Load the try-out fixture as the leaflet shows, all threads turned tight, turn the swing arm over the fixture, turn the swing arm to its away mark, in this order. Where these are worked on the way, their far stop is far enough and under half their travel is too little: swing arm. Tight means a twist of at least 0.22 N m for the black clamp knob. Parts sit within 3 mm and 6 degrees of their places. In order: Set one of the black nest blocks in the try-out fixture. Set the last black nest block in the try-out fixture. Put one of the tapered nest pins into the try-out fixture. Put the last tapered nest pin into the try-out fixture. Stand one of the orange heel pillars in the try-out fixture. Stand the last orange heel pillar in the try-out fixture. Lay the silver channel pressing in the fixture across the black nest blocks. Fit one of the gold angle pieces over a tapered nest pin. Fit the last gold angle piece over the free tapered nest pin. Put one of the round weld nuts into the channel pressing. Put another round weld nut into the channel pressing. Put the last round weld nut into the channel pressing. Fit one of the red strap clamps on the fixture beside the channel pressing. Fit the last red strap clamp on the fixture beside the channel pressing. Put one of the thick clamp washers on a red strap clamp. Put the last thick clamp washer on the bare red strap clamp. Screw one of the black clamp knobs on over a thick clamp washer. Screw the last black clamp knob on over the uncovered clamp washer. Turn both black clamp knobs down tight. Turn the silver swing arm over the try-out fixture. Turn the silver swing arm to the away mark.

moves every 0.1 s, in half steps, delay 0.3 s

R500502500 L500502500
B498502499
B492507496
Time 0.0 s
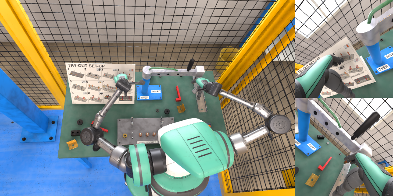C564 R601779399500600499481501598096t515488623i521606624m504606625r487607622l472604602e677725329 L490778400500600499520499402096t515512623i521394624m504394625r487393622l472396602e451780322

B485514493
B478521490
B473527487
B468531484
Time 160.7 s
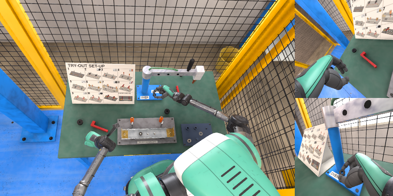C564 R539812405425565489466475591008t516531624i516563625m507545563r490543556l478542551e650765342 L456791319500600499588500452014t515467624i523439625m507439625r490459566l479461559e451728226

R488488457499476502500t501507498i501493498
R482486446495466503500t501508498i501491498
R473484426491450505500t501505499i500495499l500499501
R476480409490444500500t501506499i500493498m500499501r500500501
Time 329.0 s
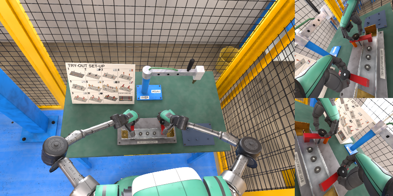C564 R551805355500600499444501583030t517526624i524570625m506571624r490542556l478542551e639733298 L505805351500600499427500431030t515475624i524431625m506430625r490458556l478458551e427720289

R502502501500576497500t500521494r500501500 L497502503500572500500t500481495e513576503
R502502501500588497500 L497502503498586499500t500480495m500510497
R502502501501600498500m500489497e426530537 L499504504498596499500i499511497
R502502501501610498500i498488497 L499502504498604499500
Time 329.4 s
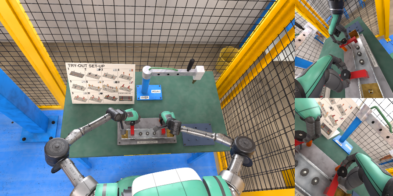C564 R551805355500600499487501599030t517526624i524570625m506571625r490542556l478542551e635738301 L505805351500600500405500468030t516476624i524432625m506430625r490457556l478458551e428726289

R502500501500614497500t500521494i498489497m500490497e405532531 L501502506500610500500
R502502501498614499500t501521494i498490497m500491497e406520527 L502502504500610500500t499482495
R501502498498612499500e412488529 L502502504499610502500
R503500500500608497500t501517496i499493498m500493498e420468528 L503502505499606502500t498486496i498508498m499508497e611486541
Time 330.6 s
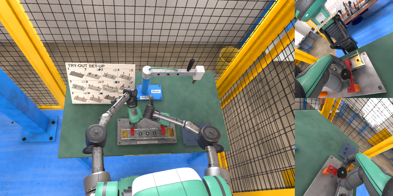C564 R551804356501600500600499506036t515521625i524571625m506572625r490543556l478542551e597743314 L505805352501600499469501595035t517477624i525428626m507427626r490457556l478458551e464735308

R500502500500494500500t500499500r500499505l501498505e505488504 L501502498500494500500t499501500i500499500r500502507l500501504
R497500500502454501500r500499504l500499503e528462507 L500502500500458500500m499500499r500501504l500501502
R496500502500410503500 L498502499500414500500r499499503l500500502
R498500499500390500500r500500502l500500502e576452495 L497502497498392499500i500501500r500500502
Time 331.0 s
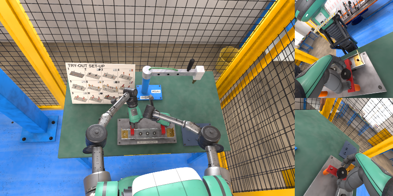C564 R551804356501600500600499508044t515517624i524576625m507575625r490540560l478540555e598742314 L505805352501600499468501595044t516482624i524423625m507424626r490459561l479460555e464735308

R499502494500386500500r500500502 L497502497500388497500r500501503l500500502e390498449
R501500496500386500500r500500502 L498500499501388498500l500500502
R503502497500388500500r500500502l501500502 L500500497501390498500e407482440
R504502498499396502500 L500500497500398497500
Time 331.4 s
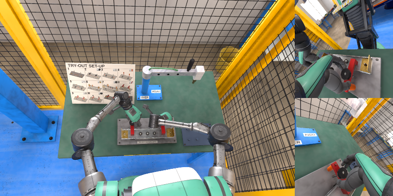C564 R551804356501600500574499567044t515517624i524576625m506576625r490540563l478539557e608735314 L505806352500600499419501558043t515482624i524424625m506424625r490459564l478460557e450736303

R503502500499406502500r500500501 L498500499500408497500e448458463
R502502501500416503500 L500502500501418498500
R502502501500428503500 L501502498501432498500
R502500501502438501500 L503500497501440498500e493454497
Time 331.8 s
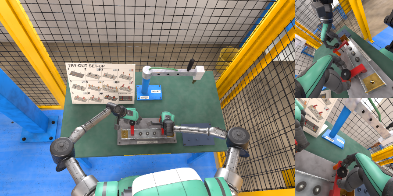C564 R551805355502600499503501600044t515517624i524576625m506576625r490540566l479539559e626728308 L505805352500600499401499484043t515482624i524424625m506424625r490460566l478460559e432733291

R500502503499442502500 L500502497500444500500
R500502503499444502500 L501502498500446500500
R500502503500446503500 L501502498500446500500
R502502501499448502500 L500502500501448498500
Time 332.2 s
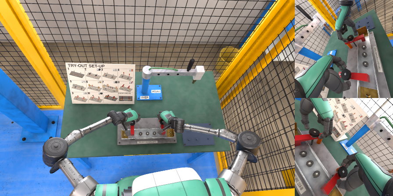C564 R551805355502600500451501587044t515517624i524576625m506576625r490540566l479539560e635725303 L505805352500600499422499438043t515482624i524424625m506424625r490460566l478460559e427723288

R502500501500448500500 L500502500501448498500e503514503
R502500504500448500500e495500503 L502502501500448500500
R503502505500446500500e508542494 L502502501500446500500
R503502503500442500500e508562491 L502500501502442501500
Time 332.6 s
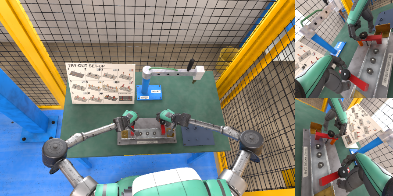C564 R551805355501600499418502557044t515517624i524576625m506576625r490540566l479539560e635718303 L505805351501600499456500410043t515482624i524424625m506424625r490460566l478460559e427725288

R501506498500440500500e495570496 L501506498499442502500
R500498503499430502500e478562505 L502498501500434500500
R502506501498410499500 L500504500500414500500
R500506500500392500500 L502504501499398502500
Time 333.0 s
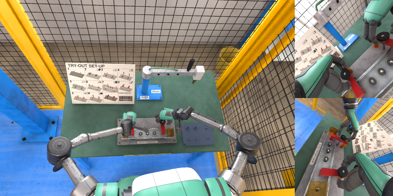C564 R551805355501600499403502523044t515517624i524576625m506576625r490540566l479539560e636727302 L505805352501600500492500400043t515482624i524424625m506424625r490460566l478460559e429727290

R496502502499386502500 L502502501499392502500e580532544
R497502503500386500500t500505500i500496500m500496500 L502504501499390502500t500496500i500504500m500504500
R499500502501384498500m500495500 L503504500499390502500i500505500e584532530
R500500500500402497500t500505500i500496500 L503502497497408500500t500496500i500505500m500504500
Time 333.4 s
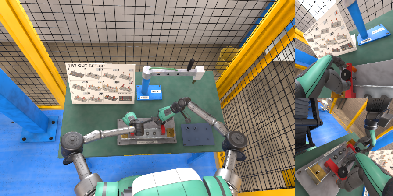C564 R551804355500600500411500454044t515517624i524576625m506576625r490540566l479539560e626737307 L505805352501600500556499417043t515482624i524424625m506424625r490460566l478460559e440733298

R499500502500450497500t500504500i500496500m500501500 L503502497499452502500t500496500i500505500m500504500
Rt500504500i500496500m500502500 L501504498499488502500m500504500
R502502501503500497500t500503499i500499500m500498500 L501502498500502500500t500500501i499500500m500499500
R503502500503520497500t501515497i499494499m500491498r500500498l500500498 L503502497500520500500t501491498i499504499m500503499r500500499
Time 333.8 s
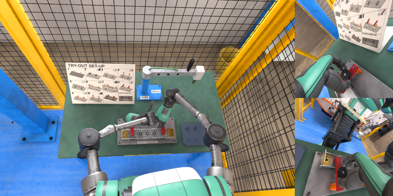C564 R551804356499600499466499406035t515522624i524571625m506571625r490540566l479539560e603738315 L505805352501600499597499474035t515478624i524429625m506428625r490460566l478460559e456740304

R503502500501560498500t502526492i498488497m499486496r500500497e566496489 L501502498500558500500t502479494i498511497m500509497r500500497l501500498
R503502500500594500500t503531489i498485496m499485495l501500497 L500502500500590500500t503469489i498518495m500516495e436466484
R501502498500610500500t503529490r500500497 L500502497500604500500r500500497l501499497
R501502498501614498500i498484495m500484494r500500497l501501498 L500502497500610500500t502470489i498517495m500515495r500500497e417460463
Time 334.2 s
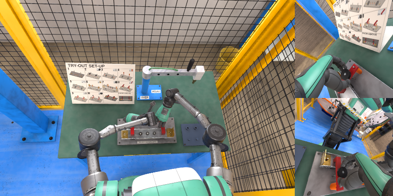C564 R551804356500600500456500410032t515524624i524570625m507571625r490540565l479539559e602738315 L505805352500600500593499464032t516476624i524429625m506428625r490460565l478460559e457740304

R500502500503616500500t503527491i498485496m500484495l500500498 L498502499498610499500t502471490l500500498
R502502501502610501500t503525492i498486496m500485495r500500497l500500498e582472453 L498502499498602499500t501474491i498515496m499513495r500500497l500500498
R503502500502592504500t503523493i498488497m499487496l500500498 L498502499501586498500t501476493i498514497m499512496l500500498
R503502500502576501500t503521494i498489497m499488496r500501497l500501498 L498502499501572498500t501479494i498513497m500511497r500499497l500499498
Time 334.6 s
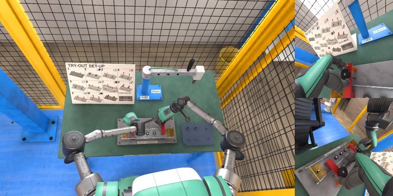C564 R551804355502600499405502470030t515525624i524569625m506571625r490540561l479540556e624738308 L505805352500600499540499408030t516475624i524431625m506430625r490460561l479460556e441733299

R503502500501570498500t503519495i499490498m499489497l500501498 L499502502500568500500t500480494i499512497m500510497l500499498e471474476
R503502500501570498500t502518495r500501498l500501498e521494484 L499504502498566499500t500482495i499511497m500509497r500499498l500499498
R503504500502570501500r500501498e515530479 L498504499498566499500t500483496i499510498l500499498e489460494
R503504500502570501500l500501499e509552476 L498504499498566499500r499499499
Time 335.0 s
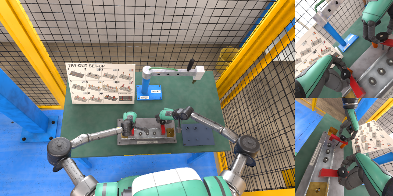C564 R551805355501600499406502535030t515525624i524570625m506571625r490541558l479540553e637732300 L505805352500600500479500402030t516475624i524430626m506430625r490459558l478459553e429728290

R504502501501566498500t503528490i497485495m500484494r500502499e497560482 L499502502498562499500t502473491i498515496m500514495
R504502501501560498500t503530489i497483495m499483493 L497502503500554500500t503469489i498517495m500515494r499499499
R504502501501558498500 L497502503500550500500t504468488i497518495m500517494r500499499e500514500
R504502501501556498500 L499502504500550500500t503468488
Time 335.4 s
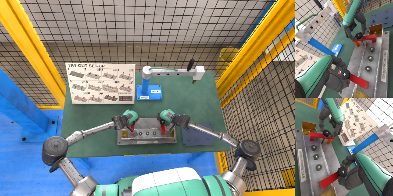C564 R551805355500600499436501577030t515525624i524570625m506571625r490542556l478541551e640737296 L505805351500600499434499425030t514475624i524431626m506430625r490458557l478458551e427720289

R504502501501564498500m500483494r499500500 L499504504500560500500e499566494
R504502501500578497500 L499504504500576500500e513578503
R504502501500590497500 L497502503498586499500
R504502501500602497500e420534535 L499504504498596499500
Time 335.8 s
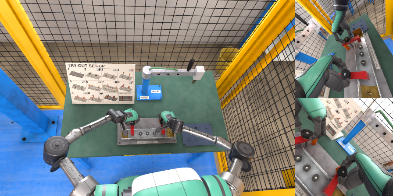C564 R551805355500600499474501596030t516526624i524570625m505570625r490543556l478542551e636745296 L505805352500600500410500457029t517475624i524431626m507431625r490458556l478458551e428722289

R504502501500610497500 L502504504497604500500t500470489m499515494r500499500
R504502501501608496500e406528529 L502502504499602502500e588508556
R503502500500602497500e413512527 L502502504500596500500
R501504498498600499500e424456546 L502502504499596502500t497471490m500514495
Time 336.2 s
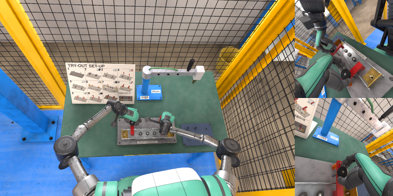C564 R550805355500600499542501591030t516525624i524569625m507570625r490543556l478542551e624752302 L505805352501600500403501523029t518475624i524431626m507431625r490457556l478458551e435734294

R503502497500604497500t508531489i497486496e428412557 L502502501500602503500e604490541
R504500498500586497500e443426539 L502500501500582503500t493471490
R503498497498544499500t515529490 L500500500499540502500
R502498494498514499500t518528491i497488497m499484494 Lt490473490i499521494m500512496
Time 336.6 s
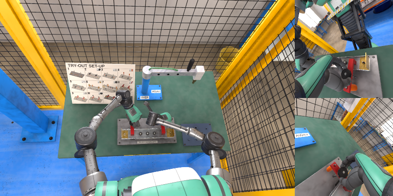C564 R550805356500600500596500527028t507526623i525567625m507570625r490543556l478542551e601747312 L505805352502600500452501588029t522474624i523429626m505432625r490457556l478458551e459735306

Rt520527492i497489497 Lt489474491
Rt520526492i497490497m498485495 L497500497500502503500t488475491i499520494m501511496
Rt520524493m498486495 Lt487475491
Rt519523493i496490497m498487495 Lt487476491i498518495m502510496
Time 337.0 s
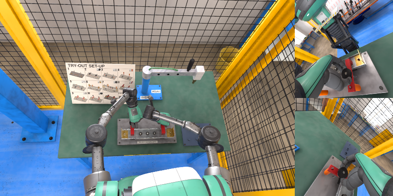C564 R551804356501600501600499509028t506526623i525567625m507570625r490543556l478542551e598743314 L506805352502600499467502594028t523473624i524429626m505433625r490457556l478458551e464735308

R503500497t509512498i498495499m500493498 Lt495488497i499509498m501505498
Rt497501500i500499500m501500500 Lt502500500i499500500m499500500
Rt497500499i500501500m501501500 Lt502500500i500499500m499499500
Rt498500499i500502500m501502500 Lt501501500i500499500m500498500
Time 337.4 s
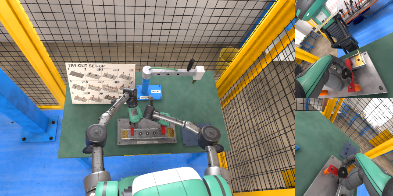C564 R551804356501600500600499509029t511525624i525567625m506570625r490543556l478542551e598743314 L506805352502600499467502594028t520474624i525429626m505432625r490457556l478458551e464735308

Rt500500499i500502500m500503500 L497502500t500501500i500498500m500498500
Rt500499500i500503500m500504500 Lt500502500i500498500m500498500
Rt503493500i499506500m500506500r500499502l501498502 Lt497507500i500495500m501493500r500502503l501502502
Rt506494501m500504500r500498506l500499503 Lt495506500i500497499m502492500r500501503l500501503
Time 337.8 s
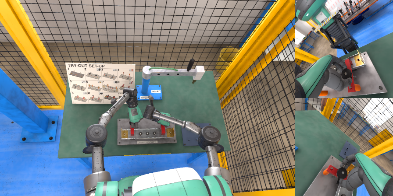C564 R551804356501600500600499508034t508522624i526570625m507572626r490543556l478542551e598743314 L505805352501600499468501595033t522476624i524427626m504430625r490457556l478458551e465735308

Rt506497501i499504500m499501500r500500505l501498506 Lt494504500i499499499m502494500r500502506l501502506
Ri499501500r500499503 Lm501500500r500500504l500501504
Rr500500502l500500503 Lr500501503
Rt501501500r500500502l500500502 Lt499500500i500501500r500500502l500500502
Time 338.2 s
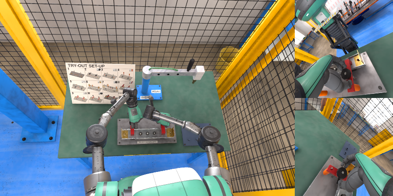C564 R551804356501600500600499508045t512516624i525575625m507577626r490541560l478540554e598743314 L505805352501600499468501595044t519482625i524423626m505423625r490458559l478459553e465735308

Rr500500502 Lt499500500r500500502
Rr500500502 Lr500500502
Rr500500502l501500501 Lr500500502l500500501
Rr500500502 L500502500500484500500
L498502499500456500500r500501501l500500501
Rr500499501 L498502499500438500500t500494500i500505500m500506500r500501501l501501501
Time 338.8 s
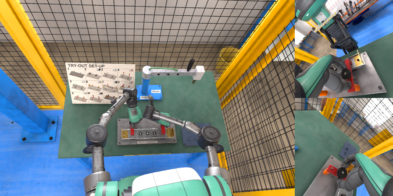C564 R551804356501600500600499508044t515517625i524576625m506576626r490541564l478539559e598743314 L505805352501600499468501595043t515482625i524424625m506424625r490459564l478460558e465735308

L498502499500432500500t500489500i500511500m500511500e429494476
L498502499500446497500t500492499i500503500m500503499
Lt501484495i499507498m500506497r500500497l500500498
L500502500500496500500t504473490i498512496m500512494l501500497
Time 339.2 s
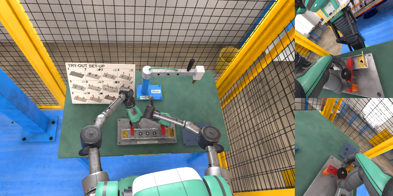C564 R551804356501600500600499508044t515517624i524576625m506576626r490541566l479539559e598743314 L505805352500600499438501579038t515479625i524427625m506427625r490460566l479461559e454735304

L502502501500502500500t505471490i498514496m499515495r500500497
L503500500500504500500t505470490i498516496m499516495r500500497l501499497
L501500498500504500500r500500497
L500500500500512500500r500500497l500500498
